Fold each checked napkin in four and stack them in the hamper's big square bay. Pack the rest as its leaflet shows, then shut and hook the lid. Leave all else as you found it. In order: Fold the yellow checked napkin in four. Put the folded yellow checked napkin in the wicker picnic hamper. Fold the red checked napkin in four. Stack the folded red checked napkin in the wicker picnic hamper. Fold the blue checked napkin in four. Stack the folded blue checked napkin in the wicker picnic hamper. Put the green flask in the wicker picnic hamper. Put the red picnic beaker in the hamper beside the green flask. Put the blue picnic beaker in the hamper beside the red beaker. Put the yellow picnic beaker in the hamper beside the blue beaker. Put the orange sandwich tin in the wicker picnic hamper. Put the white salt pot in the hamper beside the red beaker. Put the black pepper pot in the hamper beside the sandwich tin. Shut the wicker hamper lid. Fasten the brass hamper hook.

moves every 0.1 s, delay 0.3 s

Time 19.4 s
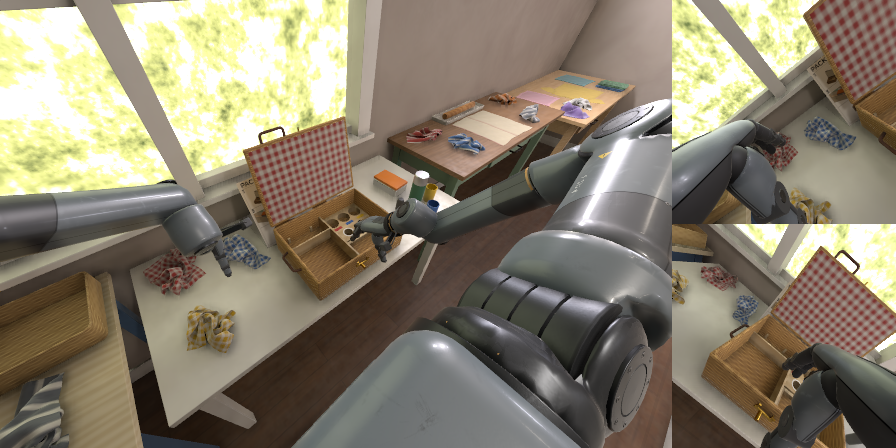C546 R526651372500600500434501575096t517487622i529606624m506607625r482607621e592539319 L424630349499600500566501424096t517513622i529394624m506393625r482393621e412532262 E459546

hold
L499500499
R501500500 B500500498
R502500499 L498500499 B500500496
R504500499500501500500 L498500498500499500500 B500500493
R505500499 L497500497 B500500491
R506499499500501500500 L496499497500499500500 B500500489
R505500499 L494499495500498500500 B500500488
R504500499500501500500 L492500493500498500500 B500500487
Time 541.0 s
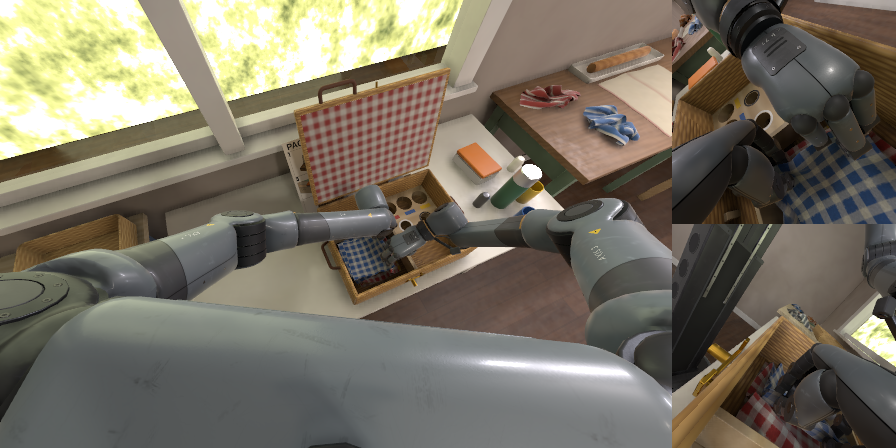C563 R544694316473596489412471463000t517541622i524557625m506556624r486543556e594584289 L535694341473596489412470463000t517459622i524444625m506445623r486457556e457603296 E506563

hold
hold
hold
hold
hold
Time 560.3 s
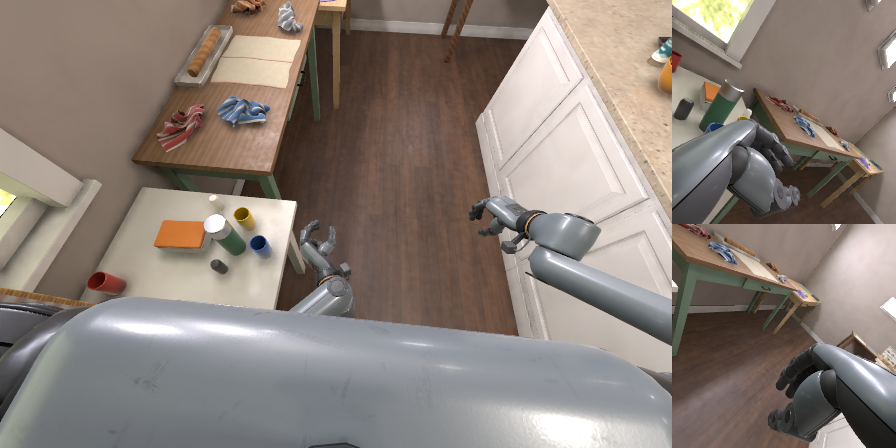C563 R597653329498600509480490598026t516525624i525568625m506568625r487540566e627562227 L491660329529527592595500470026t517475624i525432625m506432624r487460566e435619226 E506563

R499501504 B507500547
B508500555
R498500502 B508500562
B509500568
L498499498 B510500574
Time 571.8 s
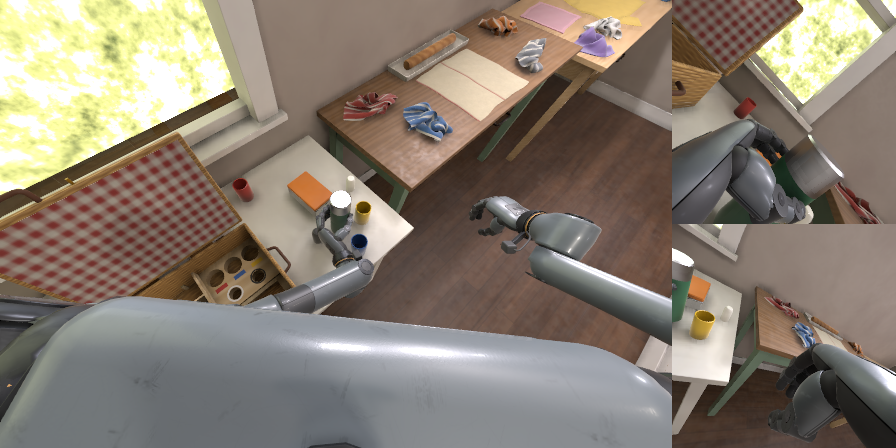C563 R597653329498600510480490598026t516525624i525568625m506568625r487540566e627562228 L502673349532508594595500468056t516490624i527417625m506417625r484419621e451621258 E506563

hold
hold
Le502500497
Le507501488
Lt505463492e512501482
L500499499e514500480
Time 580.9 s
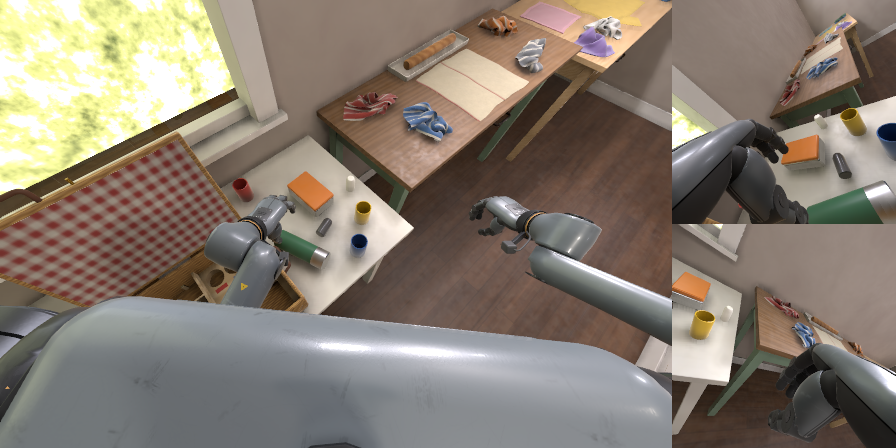C563 R597653329498600510481490598026t516525624i525568625m506568625r487540566e627562228 L466648327504598518475519405073t517499624i528408625m506410625r483408622e432612211 E506563

L505514504497503501500
L505514504497503501500
L504516504497503500500
L503517503497503500500
L503516503497503501500
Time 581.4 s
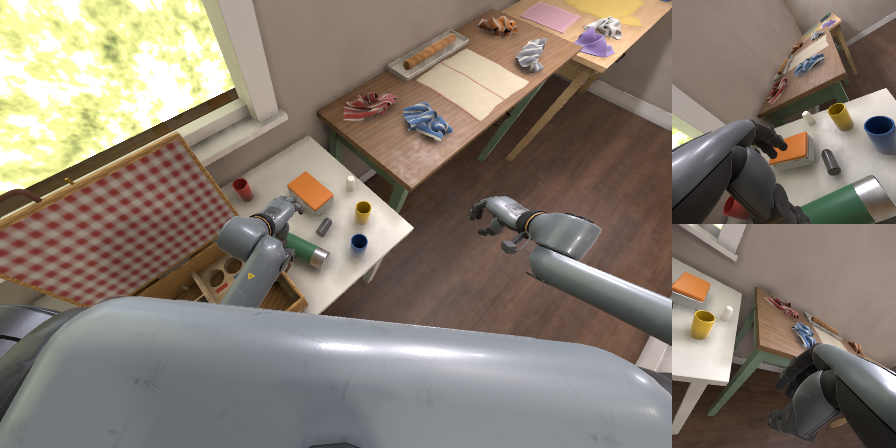C563 R597653329498600510481490598026t516525624i525568625m506568625r487540566e627562228 L469656330503599512469513406083t517503624i528403625m506403625r483403621e429614218 E506563

L503516502497504501500
L502517501497504501500
L501518501498503501500
L501518501497503501500t500501500i500499500m500499500r500499500
L500519501497503501500
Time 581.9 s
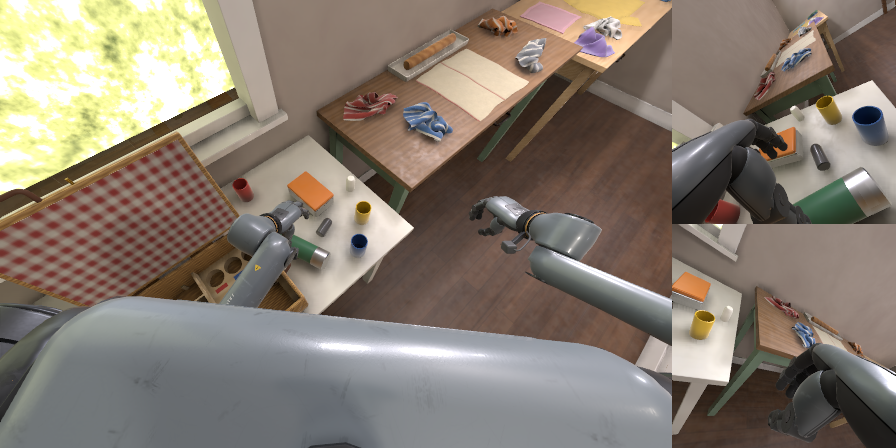C563 R597653329498600510481490598026t516525624i525568624m506568625r487540566e627562228 L471665331502600506463506407083t517503624i528403625m506403625r483403621e427616224 E506563

L500522501497502501500
L500525500497502501500
L501526500497502501500
L500528500497502502500
L500526501498502501500
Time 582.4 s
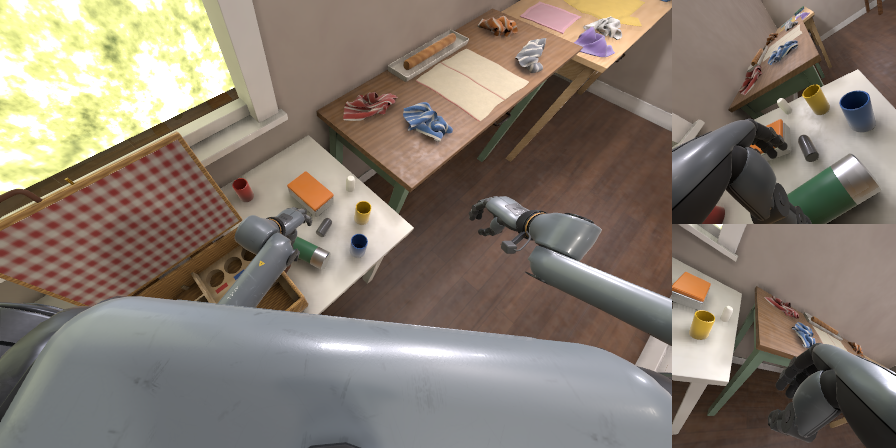C563 R597653329498600510480490598026t516525624i525568625m506568625r487540566e627562228 L471676332500600500458500409085t516504624i528402625m506403625r483403621e426617228 E506563

L500515500498501501500
L500504500
L500500500500500500500
hold
L500502499t500499500i500501500r500501500
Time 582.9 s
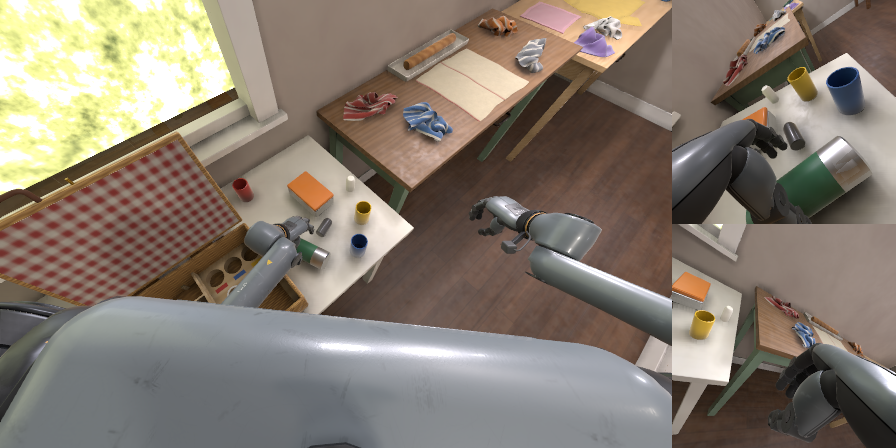C563 R597653329498600510481490598026t516525624i525568625m506568625r487540566e627562228 L472689332498600495454495411085t516504624i528402625m506403625r483402621e427618233 E506563

L499511499t500494501i500503501m500501500
L499519498t500499500i500501500m500500499
L500520498m500501500
L500519499
L499516499
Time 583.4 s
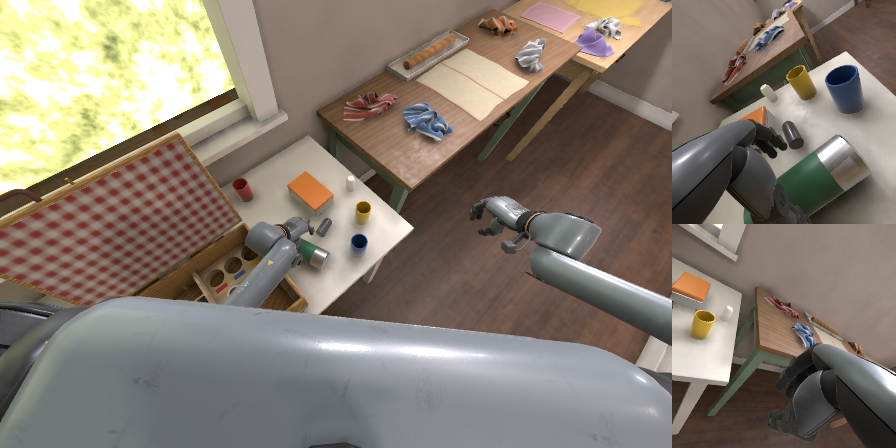C563 R597653329498600510480490598026t516525624i525568625m506568625r487540566e627562228 L471691332497600495454495411083t517503624i528403625m506403625r483403621e427619234 E506563

L499513499
L500509499
L500505500
L500502500
hold
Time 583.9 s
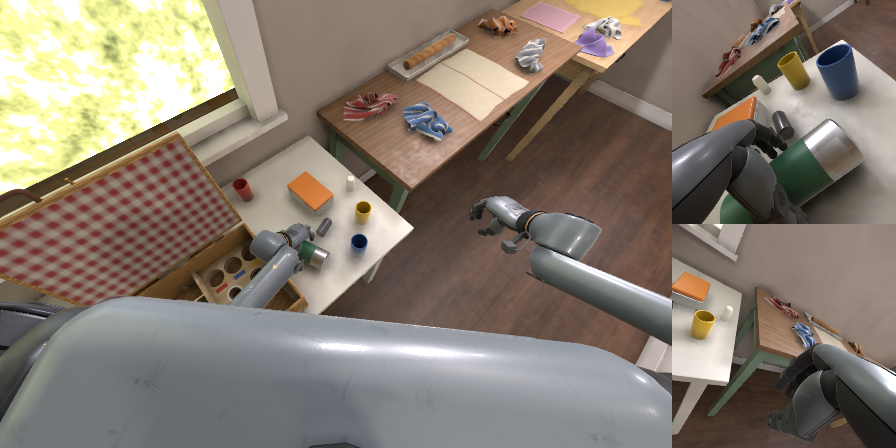C563 R597653329498600510481490598026t516525624i525568625m506568625r487540566e627562228 L471701331498600495454495411082t516503624i528404625m506404625r483403621e429619235 E506563

Li500501500r500501500
Lt500495500i500505500m500505500r500505500
hold
Li500505500m500505500r500505500
Lt500496500i500505500m500505500r500505500
Lt500496500
